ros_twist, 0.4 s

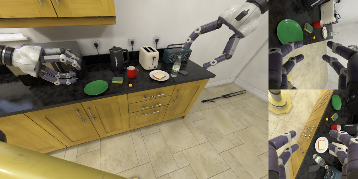R 744 -224 1247, 0 54 -84, 51 72 46, 124, tips 29 -76 234, 29 74 235, -29 74 235, -29 -73 235. L 586 489 1152, 58 -61 -54, 17 -55 81, 87, tips 29 63 234, 29 -50 233, -29 -50 233, -29 50 233. Camera 153 17 1449, 74 15 -66, 20 -98 0

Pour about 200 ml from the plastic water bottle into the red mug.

right_twist: {linear: {x: 0.062, y: -0.025, z: -0.059}, angular: {x: 0.36, y: 0.10, z: -0.37}}
right_gripper: {position: 0.125}
right_thumb: {thumb_x: 0.000, thumb_y: 0.000, thumb_z: 0.000}
right_index: {index_x: 0.000, index_y: 0.000, index_z: 0.000}
right_middle: {middle_x: 0.000, middle_y: 0.000, middle_z: 0.000}
right_ring: {ring_x: 0.000, ring_y: 0.000, ring_z: 0.000}
left_twist: {linear: {x: 0.008, y: 0.053, z: -0.078}, angular: {x: -0.60, y: -0.21, z: 0.29}}
left_gripper: {position: 0.055}
left_thumb: {thumb_x: 0.000, thumb_y: -0.040, thumb_z: -0.029}
left_index: {index_x: 0.000, index_y: 0.023, index_z: -0.040}
left_middle: {middle_x: 0.000, middle_y: 0.023, middle_z: -0.040}
left_ring: {ring_x: 0.000, ring_y: -0.023, ring_z: -0.040}
